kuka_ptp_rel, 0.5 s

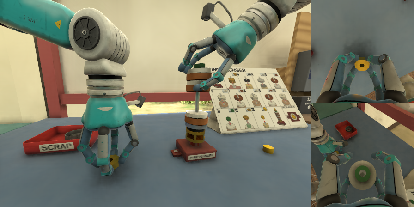R joints 92 63 -69 119 -85 42 -35, 455 -40 201, 27 71 -65, 51 -68 -53, 67, tips 0 -37 123, 37 0 123, 0 43 123, -43 0 123. L joints 103 50 -94 125 -85 69 22, 348 125 35, 0 1 -100, 31 -95 -1, 28, tips 0 18 122, 18 0 122, 0 -23 123, -23 0 123. Torso joints 333. Base. Head 8 10. Camera 171 13 180, 98 14 -17, 14 -99 0

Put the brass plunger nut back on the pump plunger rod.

R: PTP_REL {A1 -1.69, A2 -0.36, A3 -1.05, A4 0.75, A5 -2.94, A6 -1.40, A7 0.92}
R: GRIP(52.0)
L: PTP_REL {A1 7.62, A2 4.72, A3 2.98, A4 0.68, A5 10.48, A6 3.12, A7 13.95}
L: GRIP(12.7)
L: SET_thumb({thumb_x 0.0, thumb_y -6.8, thumb_z -4.8})
L: SET_index({index_x -8.9, index_y 1.0, index_z -8.4})
L: SET_middle({middle_x 1.0, middle_y 8.5, middle_z -7.5})
L: SET_ring({ring_x 8.3, ring_y 1.0, ring_z -7.1})
SET_torso({t1 -2.1})
